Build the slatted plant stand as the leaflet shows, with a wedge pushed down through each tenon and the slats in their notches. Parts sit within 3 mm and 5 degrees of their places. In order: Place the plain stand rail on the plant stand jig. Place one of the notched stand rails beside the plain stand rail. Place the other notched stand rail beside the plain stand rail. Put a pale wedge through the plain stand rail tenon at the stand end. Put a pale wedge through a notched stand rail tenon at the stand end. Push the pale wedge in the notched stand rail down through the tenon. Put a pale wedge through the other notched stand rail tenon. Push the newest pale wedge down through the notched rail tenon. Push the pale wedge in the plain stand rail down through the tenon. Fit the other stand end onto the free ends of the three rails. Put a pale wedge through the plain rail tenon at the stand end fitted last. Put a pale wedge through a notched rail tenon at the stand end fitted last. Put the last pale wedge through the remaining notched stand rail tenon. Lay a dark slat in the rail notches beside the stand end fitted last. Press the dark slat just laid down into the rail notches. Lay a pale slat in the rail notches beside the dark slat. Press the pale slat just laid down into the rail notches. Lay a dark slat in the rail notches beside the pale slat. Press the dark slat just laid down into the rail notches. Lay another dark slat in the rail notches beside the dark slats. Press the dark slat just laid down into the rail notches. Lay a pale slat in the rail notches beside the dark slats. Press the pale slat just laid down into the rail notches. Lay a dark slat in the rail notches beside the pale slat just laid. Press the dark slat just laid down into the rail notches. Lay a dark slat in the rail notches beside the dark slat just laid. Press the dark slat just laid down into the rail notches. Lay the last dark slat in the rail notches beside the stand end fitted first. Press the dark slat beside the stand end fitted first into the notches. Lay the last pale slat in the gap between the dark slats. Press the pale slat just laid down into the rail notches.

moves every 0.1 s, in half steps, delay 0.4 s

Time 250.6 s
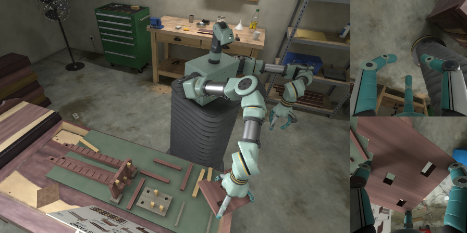C542 R547681339500600500539500408142t500417645i575543643m424543642e561596403 L636681441500600500421500438059t500538647i533481647m467481647e678629497

B443457450
B445458453
B450461456
B456466461
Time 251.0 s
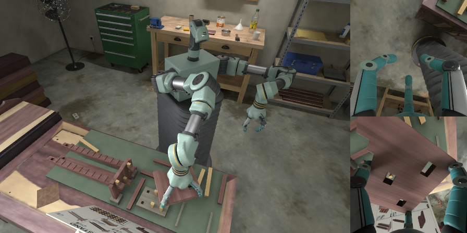C542 R496682348500600501526500403142t500417645i576543643m424543643e519597410 L598681437500600500414500450059t500538647i533481647m467481647e647629487

B463472467
B471477475
B480484483
B490491491
